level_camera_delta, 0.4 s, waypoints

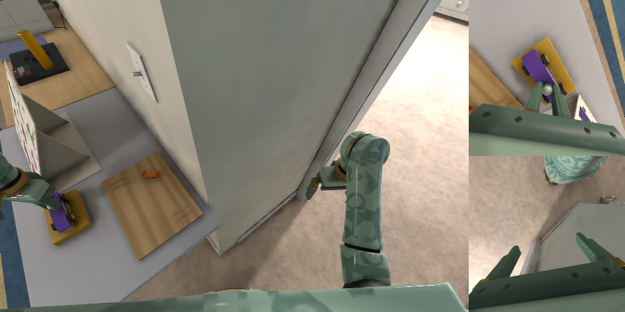R 279 570 276, 0 100 0, -100 0 -5, 110. L -529 576 244, 0 100 1, -99 0 10, 19. Base. Camera 660, 0 81 59, 100 0 0

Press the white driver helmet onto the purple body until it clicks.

R499500500 L500500500500501500490 B500500500
